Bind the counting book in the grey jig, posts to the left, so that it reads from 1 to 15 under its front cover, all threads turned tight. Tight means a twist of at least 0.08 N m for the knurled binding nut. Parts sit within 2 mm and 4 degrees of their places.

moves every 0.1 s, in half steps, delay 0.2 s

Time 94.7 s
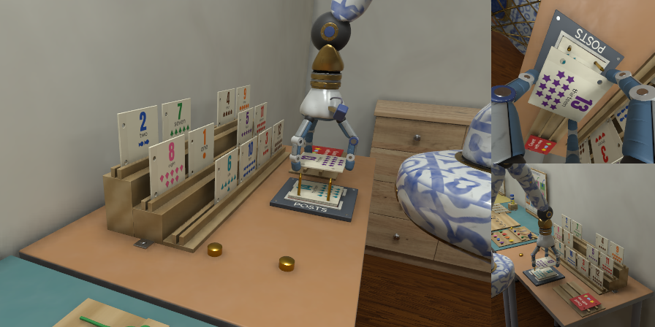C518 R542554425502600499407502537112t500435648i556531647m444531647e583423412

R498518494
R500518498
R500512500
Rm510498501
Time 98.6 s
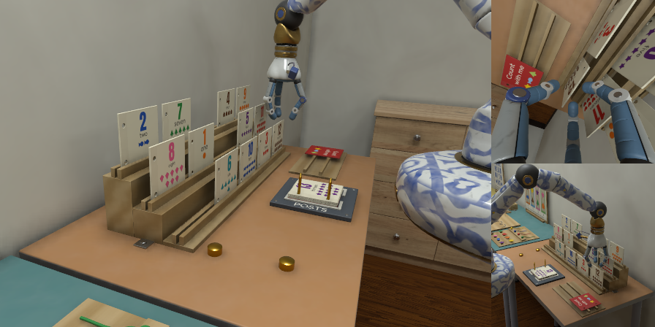C518 R527542490500600499407500536036t500470647i521512647m480512647e579440442

Rt500501500i499499500m501500500
Rt500505499i497498499m503499499
R500504498t500500501i500500501m500500501
R502524498t500503501
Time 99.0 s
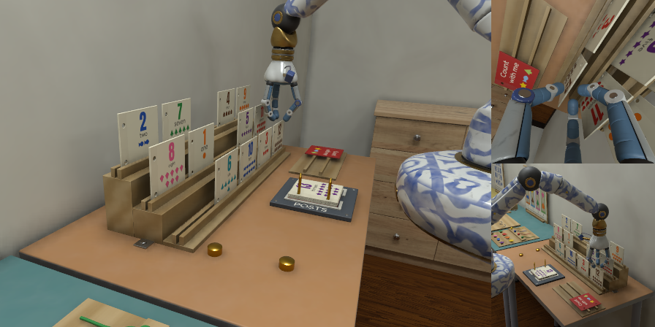C518 R525544491500600500407500536022t500476646i514508645m485508645e578441443

R502540498t500503501i498499501m502499501
R500530498t500505500i497498501m503498501
R500512498t500505500i496498500m503498500
R502502500t500505500i495497500m504498500
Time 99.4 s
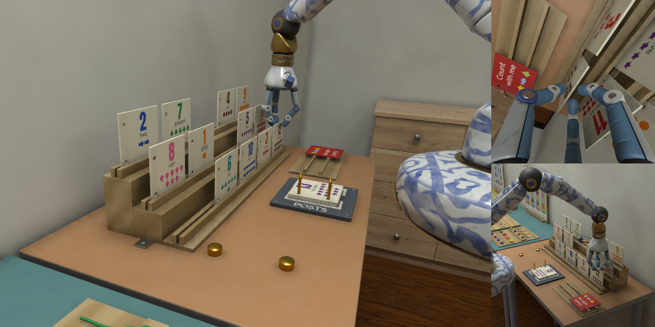C518 R525549491500600500407500536018t500480647i514508647m486508646e576443444

R502502500t500505500i495497500m504497500
Rt500505500i495497500m504498500
Rt500505500i495497500m505497500
Rt500501500i499499500m505497500
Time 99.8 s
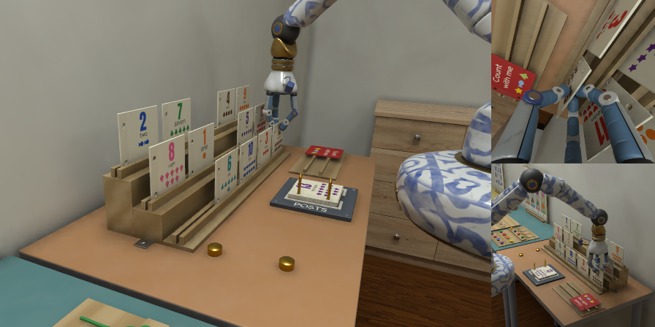C518 R526550491500600500407500536008t500486647i509505647m490506647e576443444

Rm505497500
R500494500t500505498i493496496m505497497
R504470498500500498500t500510495i488493493m508495493
R514446491500500496500t500512494i485492491m512493491
